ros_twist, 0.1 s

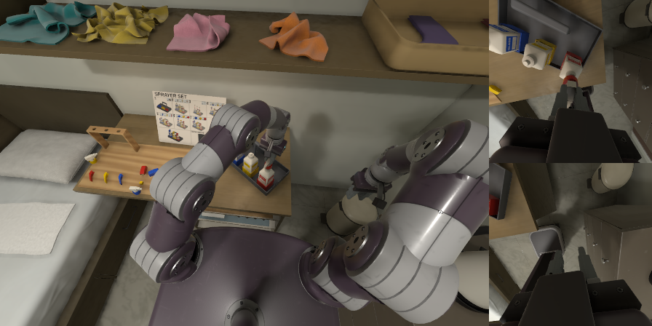R 330 -360 282, 0 0 -100, 0 -100 0, 31. L 481 -50 242, -6 2 -100, -43 -90 0, 16. Base. Camera 13 6 909, 55 6 -84, 11 -99 0

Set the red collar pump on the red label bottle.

right_twist: {linear: {x: 0.000, y: 0.000, z: 0.000}, angular: {x: 0.00, y: 0.00, z: 0.00}}
right_gripper: {position: 0.031}
left_twist: {linear: {x: -0.002, y: 0.001, z: -0.023}, angular: {x: 0.00, y: 0.00, z: 0.00}}
left_gripper: {position: 0.000}
cmd_vel: {linear: {x: 0.000, y: 0.000}, angular: {z: 0.00}}
